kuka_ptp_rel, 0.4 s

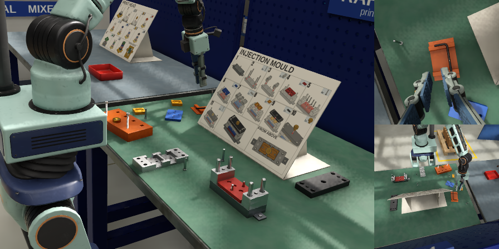R joints -23 44 5 85 -14 36 45, 618 269 122, 29 5 -96, -13 -99 -9, 20. Torso joints 431. Base. Camera -236 -913 548, 52 76 -39, 84 -54 8

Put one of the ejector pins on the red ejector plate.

PTP_REL {A1 -1.31, A2 16.75, A3 3.80, A4 -31.18, A5 -4.13, A6 12.40, A7 -12.85}
